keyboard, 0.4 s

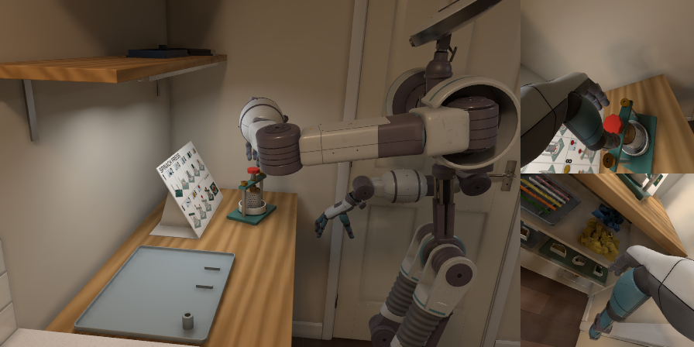R 358 802 1594, 10 99 5, -97 8 23, 119, tips 21 -14 152, 30 130 154, 6 130 155. L -4 448 1546, -1 100 1, 25 1 -97, 68, tips 23 -14 153, 30 -102 154, 6 -103 155. Base. Camera 1555, 1 31 95, 100 -3 0

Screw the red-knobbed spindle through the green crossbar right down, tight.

L> d55 r33 s35 q12 z12 thumb -1 2 0 index 0 -2 0 middle 0 -2 0
